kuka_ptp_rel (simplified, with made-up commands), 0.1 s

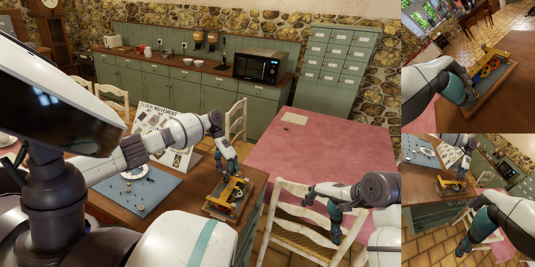R joints 10 55 26 124 75 -89 -10, 496 -456 251, 0 0 -100, 87 50 -1, 119, tips 21 -14 152, 30 130 154, 6 130 155. L joints 83 1 -61 34 94 -88 -90, 807 -100 99, -1 -3 -100, 47 88 -3, 20, tips 29 -39 152, 34 -79 154, 8 -80 153. Torso joints 542. Base. Camera -108 -245 837, 83 25 -50, 30 -95 3

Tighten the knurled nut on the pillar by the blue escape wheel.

L: PTP_REL {A1 0.20, A2 0.16, A3 0.17, A4 0.53, A5 -0.01, A6 -0.27, A7 0.50}
L: GRIP(27.0)
L: SET_thumb({thumb_x -2.5, thumb_y 1.6, thumb_z 0.5})
L: SET_index({index_x 0.0, index_y -2.2, index_z 0.0})
L: SET_middle({middle_x 1.0, middle_y -1.5, middle_z 1.0})
